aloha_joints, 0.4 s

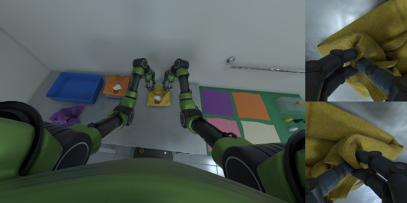R joints -9 30 76 29 -92 161, 593 -60 73, -42 11 -90, -71 -66 25, 0, tips 0 -10 145, 12 5 147, -12 -1 146. L joints -9 28 80 28 -91 164, 584 59 74, -40 -13 -90, 75 -62 -25, 0, tips 0 8 145, 12 -6 147, -12 -3 147. Torso joints 598. Base. Head 5 62. Camera 99 6 784, 46 4 -88, 9 -100 0
[-0.163, 0.485, 1.400, 0.480, -1.594, 2.870, 0.00, 0.000, 0.008, 0.145, 0.012, -0.006, 0.147, -0.012, -0.003, 0.147, -0.160, 0.525, 1.330, 0.503, -1.601, 2.809, 0.00, 0.000, -0.010, 0.145, 0.012, 0.005, 0.147, -0.012, -0.001, 0.146, 0.598, 0.000, 0.000, 0.000, 0.089, 1.083]

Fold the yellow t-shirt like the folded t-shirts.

[-0.160, 0.502, 1.335, 0.483, -1.562, 2.850, 0.00, 0.000, -0.010, 0.137, 0.012, 0.008, 0.140, -0.012, 0.011, 0.140, -0.159, 0.539, 1.273, 0.503, -1.565, 2.788, 0.00, 0.000, 0.008, 0.137, 0.012, -0.008, 0.140, -0.012, -0.013, 0.140, 0.598, 0.000, 0.000, 0.000, 0.089, 1.083]
